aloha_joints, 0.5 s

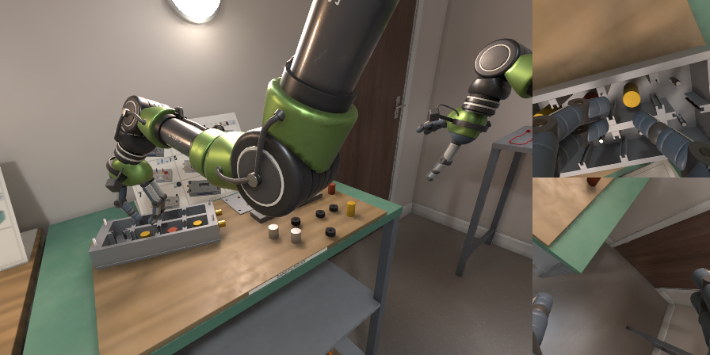R joints 5 -24 139 16 -108 25, 395 -220 186, 67 -7 -74, 62 -48 62, 126, tips 0 -75 146, 12 74 147, -12 74 147. L joints 26 18 84 -23 -72 -140, 554 495 106, -1 -4 -100, 44 90 -4, 21, tips 0 20 145, 12 -19 147, -12 -19 146. Torso joints 783. Base. Camera -43 417 404, 86 -34 -38, -39 -92 -6
[0.457, 0.311, 1.468, -0.404, -1.250, -2.450, 0.17, 0.000, 0.020, 0.145, 0.012, -0.019, 0.147, -0.012, -0.019, 0.146, 0.091, -0.425, 2.419, 0.281, -1.886, 0.436, 1.00, 0.000, -0.075, 0.146, 0.012, 0.074, 0.147, -0.012, 0.074, 0.147, 0.783, 0.000, 0.000, 0.000]

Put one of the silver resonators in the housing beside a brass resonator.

[0.204, 0.115, 1.760, -0.575, -1.505, -2.156, 0.17, 0.000, 0.020, 0.145, 0.012, -0.019, 0.147, -0.012, -0.019, 0.146, 0.090, -0.425, 2.418, 0.281, -1.887, 0.437, 1.00, 0.000, -0.075, 0.146, 0.012, 0.074, 0.147, -0.012, 0.074, 0.147, 0.783, 0.000, 0.000, 0.000]
